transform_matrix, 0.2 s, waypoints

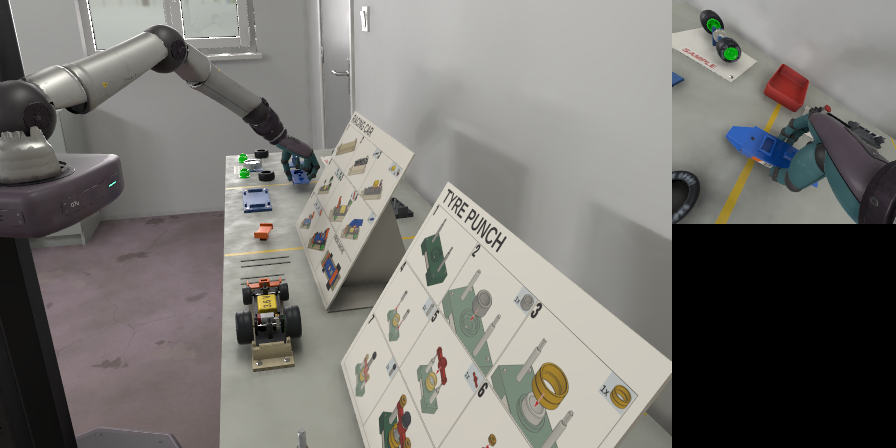R 382 681 32, -4 14 -99, 95 32 0, 36, tips 15 21 124, 24 71 125, 6 72 125, -9 40 60, -21 40 54. Base. Camera 751 -864 482, -16 92 -35, 99 16 -3
matrix: -0.315 0.948 -0.042 0.382 0.939 0.317 0.135 0.681 0.142 0.003 -0.990 0.032; gripper: 0.036; thumb: 0.015 0.021 0.124; index: 0.024 0.071 0.125; middle: 0.006 0.072 0.125; ring: -0.009 0.040 0.060; little: -0.021 0.040 0.054
base: 0.000 0.000 0.000

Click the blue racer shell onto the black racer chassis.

matrix: -0.315 0.948 -0.042 0.383 0.939 0.318 0.135 0.678 0.141 0.003 -0.990 0.086; gripper: 0.021; thumb: 0.019 0.062 0.109; index: 0.022 0.050 0.119; middle: 0.005 0.052 0.118; ring: -0.009 0.041 0.057; little: -0.021 0.041 0.052
